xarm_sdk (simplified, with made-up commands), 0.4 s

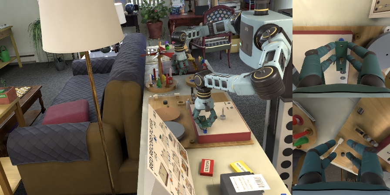R 422 -280 182, -1 0 -100, -58 81 0, 25, tips 18 -20 131, 19 21 131, -19 20 131, -19 -20 131. L 361 234 107, 0 0 -100, 100 0 0, 26, tips 19 21 131, 19 -21 131, -19 -21 131, -19 21 130. Base. Camera 547 1352 772, 6 -91 -42, -100 -2 -10
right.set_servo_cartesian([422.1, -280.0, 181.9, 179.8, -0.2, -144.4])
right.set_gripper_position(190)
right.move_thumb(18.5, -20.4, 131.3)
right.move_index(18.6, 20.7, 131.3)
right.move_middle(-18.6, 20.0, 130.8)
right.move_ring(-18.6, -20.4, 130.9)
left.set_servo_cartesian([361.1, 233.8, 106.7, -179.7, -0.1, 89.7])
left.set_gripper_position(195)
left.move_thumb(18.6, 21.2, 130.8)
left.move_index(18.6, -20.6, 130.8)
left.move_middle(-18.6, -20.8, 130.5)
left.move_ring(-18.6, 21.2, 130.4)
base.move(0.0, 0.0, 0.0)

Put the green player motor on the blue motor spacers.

right.set_gripper_position(191)
right.move_thumb(18.5, -20.5, 131.1)
right.move_index(18.6, 20.5, 131.3)
right.move_middle(-18.6, 20.1, 130.8)
right.move_ring(-18.6, -20.5, 130.9)
left.set_servo_cartesian([360.4, 233.6, 95.5, -179.8, -0.1, 89.7])
left.set_gripper_position(81)
left.move_thumb(18.6, 11.8, 128.3)
left.move_index(18.6, -5.3, 125.5)
left.move_middle(-18.6, -7.3, 125.9)
left.move_ring(-18.6, 7.2, 125.7)
